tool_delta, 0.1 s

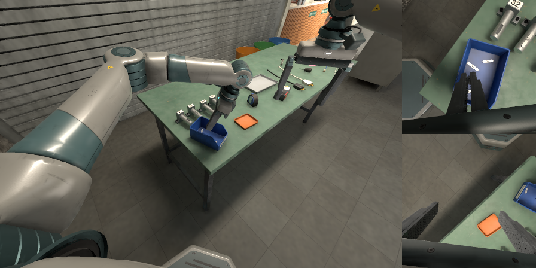R 337 291 452, 0 100 0, -97 0 25, 128. L 38 465 497, -34 94 4, 13 0 99, 7. Camera 567, 0 72 70, 100 0 0

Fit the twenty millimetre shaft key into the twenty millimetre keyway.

R500500500500500500500 L501508499499499504493
